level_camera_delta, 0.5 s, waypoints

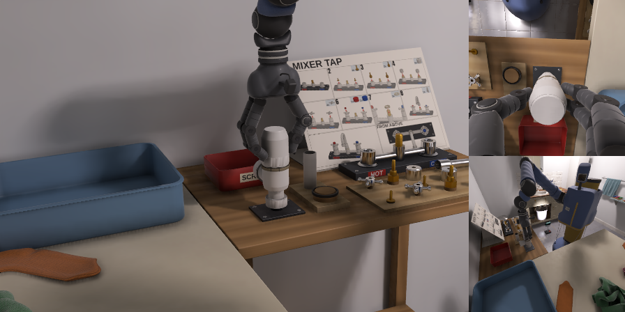R 69 366 1185, 0 100 0, -95 0 -31, 48, tips 0 -36 176, 15 34 178, -15 35 177. Base. Camera 513, -1 31 95, 100 5 0

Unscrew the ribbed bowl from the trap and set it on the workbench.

R497499503501381500485t500520495i500485497m500486497 B500500500
